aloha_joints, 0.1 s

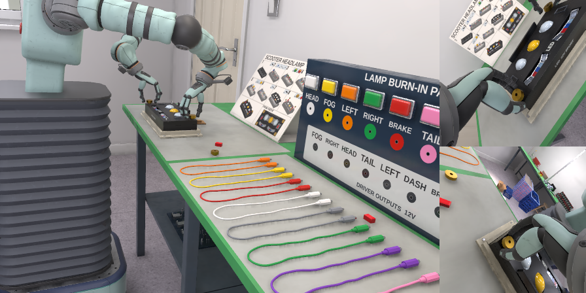R joints 81 41 -87 79 152 -124 -102, 442 -179 70, 0 1 -100, -95 -31 0, 33, tips 12 16 105, 18 62 105, 4 62 105. L joints 90 43 -110 137 51 -95 145, 350 75 69, 2 1 -100, -97 25 -2, 32, tips 13 -17 104, 18 -62 105, 4 -62 105. Torso joints 245. Base. Camera 15 -1381 381, 39 87 -31, 92 -39 7
[1.564, 0.754, -1.920, 2.394, 0.893, -1.654, 2.534, 0.40, 0.013, -0.017, 0.104, 0.018, -0.062, 0.105, 0.004, -0.062, 0.105, 1.421, 0.723, -1.521, 1.375, 2.649, -2.170, -1.782, 0.41, 0.012, 0.016, 0.105, 0.018, 0.062, 0.105, 0.004, 0.062, 0.105, 0.245, 0.000, 0.000, 0.000]

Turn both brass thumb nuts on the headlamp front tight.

[1.554, 0.628, -1.861, 2.341, 1.218, -1.979, 2.937, 0.41, 0.013, -0.017, 0.104, 0.018, -0.062, 0.105, 0.004, -0.061, 0.105, 1.433, 0.688, -1.529, 1.449, 2.556, -2.298, -1.923, 0.41, 0.012, 0.015, 0.105, 0.018, 0.062, 0.105, 0.004, 0.062, 0.105, 0.245, 0.000, 0.000, 0.000]
